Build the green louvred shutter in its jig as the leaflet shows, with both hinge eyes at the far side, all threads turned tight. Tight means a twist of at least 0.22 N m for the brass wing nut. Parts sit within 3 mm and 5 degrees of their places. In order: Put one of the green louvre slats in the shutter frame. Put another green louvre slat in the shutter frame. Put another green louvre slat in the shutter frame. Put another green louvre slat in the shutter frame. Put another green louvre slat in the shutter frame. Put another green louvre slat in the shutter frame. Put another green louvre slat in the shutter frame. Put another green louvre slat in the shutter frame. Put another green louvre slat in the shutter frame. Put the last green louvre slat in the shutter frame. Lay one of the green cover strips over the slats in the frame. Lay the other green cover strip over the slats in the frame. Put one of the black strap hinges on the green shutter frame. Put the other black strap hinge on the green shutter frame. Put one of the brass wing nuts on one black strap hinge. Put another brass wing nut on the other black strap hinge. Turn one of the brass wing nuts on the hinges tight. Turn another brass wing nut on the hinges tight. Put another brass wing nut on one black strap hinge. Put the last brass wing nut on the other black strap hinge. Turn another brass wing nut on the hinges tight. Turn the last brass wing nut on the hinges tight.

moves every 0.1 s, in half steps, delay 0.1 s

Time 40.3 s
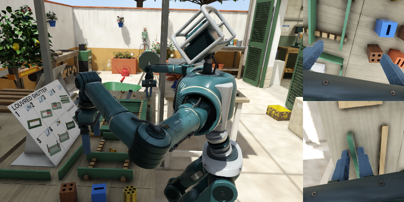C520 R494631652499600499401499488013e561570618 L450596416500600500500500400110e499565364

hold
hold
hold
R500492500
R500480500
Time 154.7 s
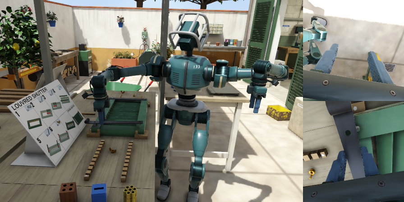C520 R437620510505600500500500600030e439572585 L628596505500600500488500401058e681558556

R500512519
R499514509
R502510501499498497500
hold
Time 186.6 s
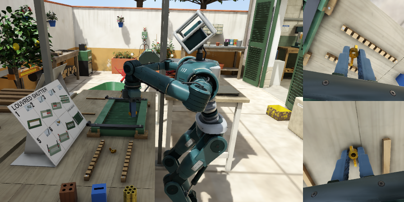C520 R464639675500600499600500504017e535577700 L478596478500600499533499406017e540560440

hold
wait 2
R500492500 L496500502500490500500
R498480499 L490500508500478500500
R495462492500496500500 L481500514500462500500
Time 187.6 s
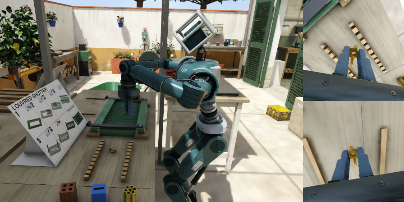C520 R462627670500600499599500512017e531575699 L473596483500600499570499428017e534558442

R446466402500458500500 L464502527502422501500e467480519
R444478398499454502500 L465502525502422501500e469482518
R442486397500454500500 L467504526501422503500
R442492394500454500500 L467504526499422502500
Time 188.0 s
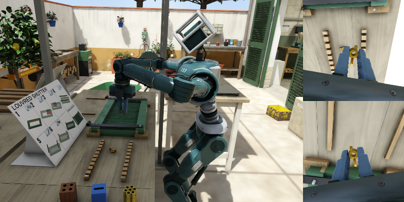C520 R450619650501600499591499542017e514574688 L465597489500600500598499480017e526554446

R443500395499454502500e429494417 L465506525500422500500
R447506405499458502500e443490421 L465506525500422500500
R454510416501464503500 L466506528501422503500
R467512441501474503500 L466508528501422503500
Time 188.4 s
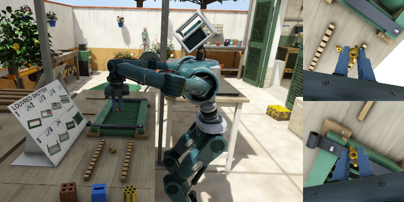C520 R438618628502600499571499570017e499572670 L458598495500600499592500539017e519551452

R479510465499484502500 L466506528500422500500
R491506487 L467508526500422500500
R498502496 L467508526500422500500e472486529
R500500500500500500500 L467510526500422500500
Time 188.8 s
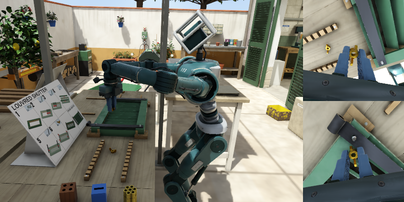C520 R433620619501600499561500579017e494573661 L450599501500600500554500584017e511550458

L464510527499422502500
L465512525501422503500
L467514526501422503500
L467516526500424500500
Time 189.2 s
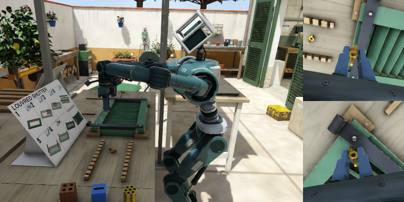C520 R433620619501600499561500579017e494573661 L442602507500600500497500600017e505548465

L466518528500422500500e474496538
L466520528500422500500e473498539
L465522525499422502500e474504538
L465532525499422502500e474510538
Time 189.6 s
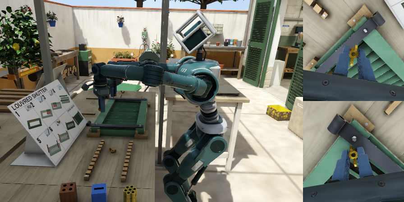C520 R433621619501600499561500579017e494573661 L435606514500600500441500581017e499548473

L467540526502426501500e474514538
L472548522500434500500
L477550518500446500500
L485540512499466502500
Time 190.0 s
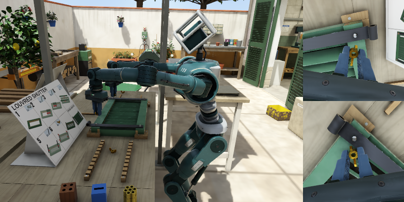C520 R433620619501600499561500579017e494573661 L428615519501600500407501537017e493551482

L492524505501482503500
L497510501
hold
hold
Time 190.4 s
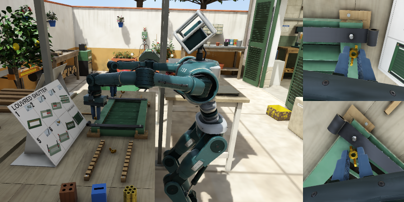C520 R433620619501600499561500579017e494573661 L426621521499600500402499520017e491554484

hold
R497502505 L502500494
R492504512 L502502485
R487508517 L505506477499500497500
R484510521 L506510473
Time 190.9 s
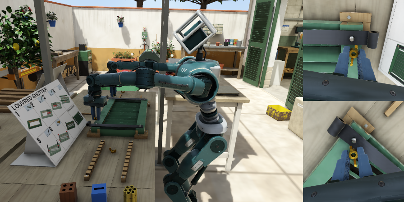C520 R432621620501600499561500579017e494573661 L426621519499600500402499521017e492554483

R489512514 L504512479500498500500
R496512507 L502512489
R498510503 L502510497
R499508502 L500510500
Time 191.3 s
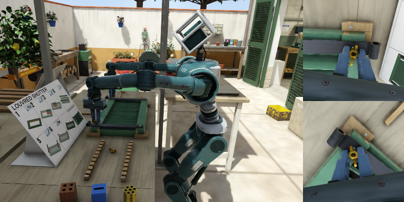C520 R429623623501600499561500579017e494574661 L427624515500600500402500520017e493555480

R500506500
L500504500
hold
hold
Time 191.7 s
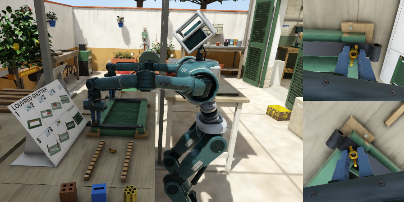C520 R429625623501600499561500579017e494575661 L427625515500600500402500520017e493556480

hold
R500502500500518500500 L498498499498520499500
R500502500500542500500 L498498499498544499500
R499502502500572500500 L498498499500572500500
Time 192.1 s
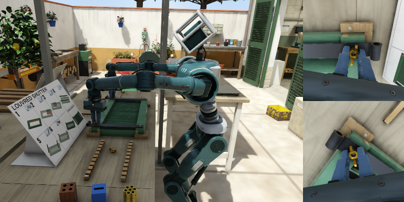C520 R429625623501600499565500576017e494575661 L427625515500600500403500526017e492556480

R499502502500596500500 L498498499500596500500
R499502502500606500500e502502501 L498498499500608500500
R501502503500608500500 L497498501500610500500
R502502501500610500500 L497498501500610500500
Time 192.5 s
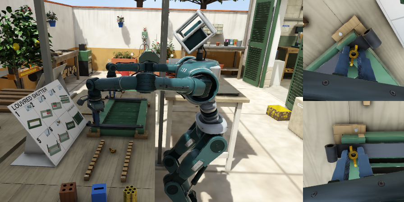C520 R429625623501600499600499509017e494576661 L427625515500600500449500586017e492558480

R502502501500610500500e501498503 L497498501500610500500
R502502501500610500500 L496498502500610500500
R502502501500610500500 L496498502500610500500e498502503
R502502501500610500500 L496498502500610500500
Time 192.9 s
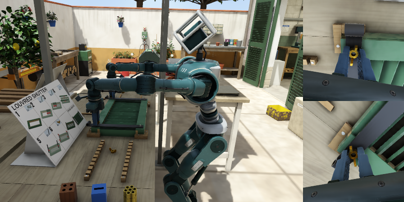C520 R429625623501600499573499432017e494576661 L427625515501600500529500596017e492560479

R502502501500610500500 L498500503502612501500
R503502499500610500500 L498500503502612501500
R503502499500608500500e500504500 L498500503500610500500
R503502499500604500500 L500500504500604500500
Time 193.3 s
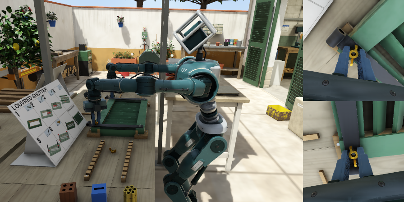C520 R429625623500600499498499400017e494577661 L427625515500600499591500542017e492561479

R503502499498594499500 L500500504503594499500
R503502499498566499500 L500500504501568498500
R503502499500534500524e499494502 L500500504501538498524
R503502499500512500500
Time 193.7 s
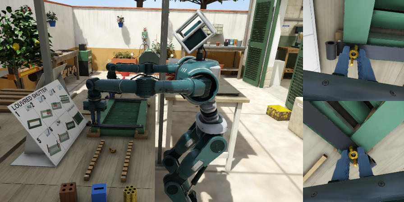C520 R429625623500600499444499417017e494578661 L427625515500600499599500487017e492562478

R501502498498504499500 L500500504500504500500
hold
hold
hold
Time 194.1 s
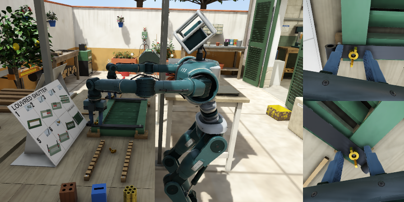C520 R429625623501600499439500421041e494577661 L427625515500600500598500480040e492562479

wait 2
R501490503 L501490498
R501482506 L504484498
R496486510 L507486504
R493494515 L512494515
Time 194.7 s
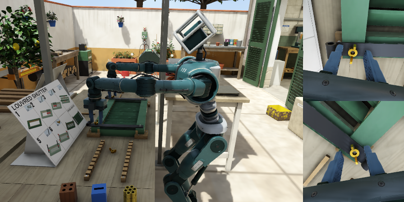C520 R430623624501600499439499421041e494577661 L427623515500600500598500480041e493561478

R488498526 L520498525
R488500537 L529500525
R505500541 L537500512e513490480
R522500536 L540500492e519490470
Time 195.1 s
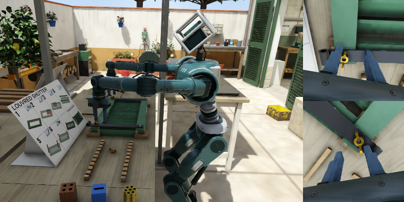C520 R427622629501600499439499421041e494576662 L432623519500600499598500480041e493560477

R537500521 L532500475e524492466
R544500502 L519500462
R540500485 L505500456
R535500475 L494500458
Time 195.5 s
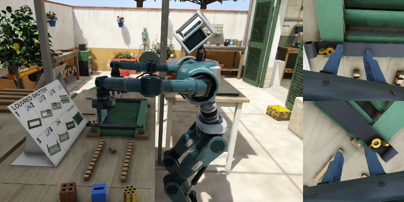C520 R434622633500600499439499421041e499577670 L438623515500600500598500480041e498558470

R523500465 L478500464
R505500458 L465500477
R485502457 L457500496
R468500468 L458502514
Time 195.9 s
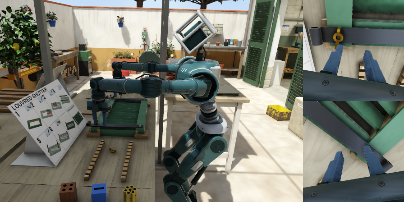C520 R439622627500600499439500421040e499578670 L434623508500600500598500480040e498559470

R461500487 L472502529
R459500509 L490500541
R463500524 L504500545
R467500529 L512500545
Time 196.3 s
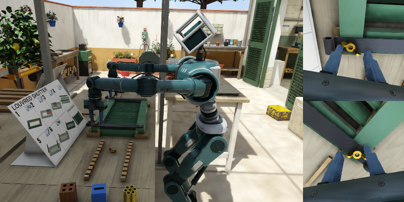C520 R431622623501600499439500420041e495577662 L428623513501600499598499480040e494560477

R485500538 L526500531
R505500541 L539500513
R524500537e521498542 L544500495
R536500525 L537498479
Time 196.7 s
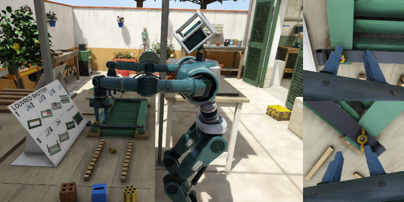C520 R429622632501600498439499420041e495577663 L435623519500600500598500480041e494559475

R541500507 L520498465
R540502485 L504500457
R533502471 L488502455
R527500465 L481502459
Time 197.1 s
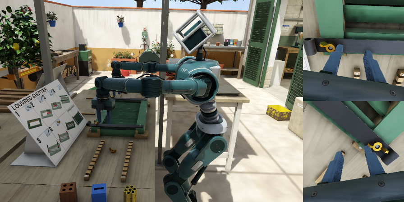C520 R437623632500600499439499421041e500578671 L437623512500600500598500480041e499559469

R507498459 L467500474
R486500458 L458500495
R469500471 L462500516
R460500484 L469500530
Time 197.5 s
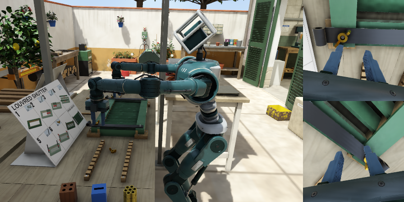C520 R437623624501600499439500421040e498578668 L431623508501600500598499480040e497560471

R459500505 L484500540
R463500521 L501500543
R470500533 L515500543
R480500539 L527500536e505488496
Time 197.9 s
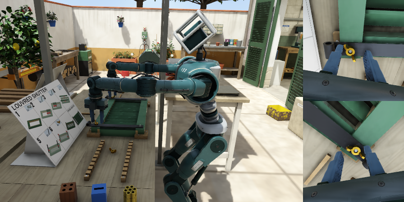C520 R429622625501600499439500420041e494577661 L429623516500600500598500480041e493561477

R502500542 L537500516e516486479
R523500538 L543500496
R535500523e524500544 L535500475
R543500504 L521500463
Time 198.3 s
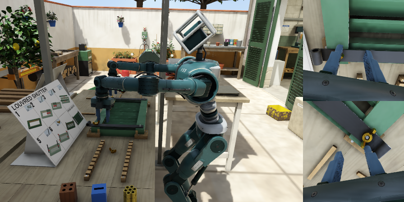C520 R430623633500600498439499421041e496577666 L436623518500600500598500480041e495559474

R542500486 L506500457
R535502475 L492500457
R524500466 L479500463
R508500458 L467500474
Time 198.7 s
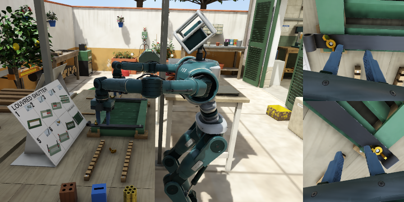C520 R438623630500600499439500421041e500578672 L437623510500600500598500480040e499559468

R486500458 L458500495500500500500
R471500467 L458500511
R462500485 L468500527
R458500506 L489500540
